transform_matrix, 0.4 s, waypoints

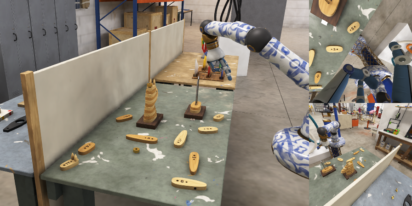R 479 -269 253, -35 -3 -94, -93 -7 35, 111, tips 0 27 97, 71 41 147, -71 41 147. Base. Camera 406 1185 627, 26 -90 -35, -96 -28 3
matrix: 0.075 -0.934 -0.350 0.479 -0.997 -0.068 -0.033 -0.269 0.007 0.352 -0.936 0.253; gripper: 0.111; thumb: 0.000 0.027 0.097; index: 0.071 0.041 0.147; middle: -0.071 0.041 0.147
base: 0.000 0.000 0.000

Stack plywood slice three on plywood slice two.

matrix: 0.476 -0.813 -0.336 0.493 -0.879 -0.439 -0.185 -0.220 0.003 0.384 -0.924 0.204; gripper: 0.112; thumb: 0.000 0.027 0.099; index: 0.072 0.041 0.147
